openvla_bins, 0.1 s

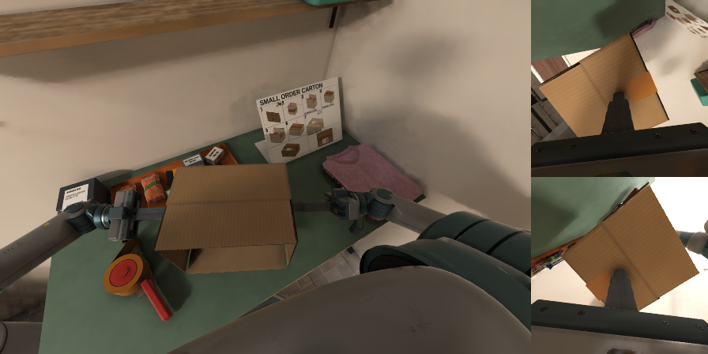R 70 84 549, -100 4 -3, 3 11 -99, 0. L -240 98 538, 100 -5 5, -6 -95 32, 0. Base. Head -22 52. Camera 1483, 0 -62 -79

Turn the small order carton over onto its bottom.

128 127 131 117 133 125 0 128 129 128 117 125 119 0 128 128 128 128 128
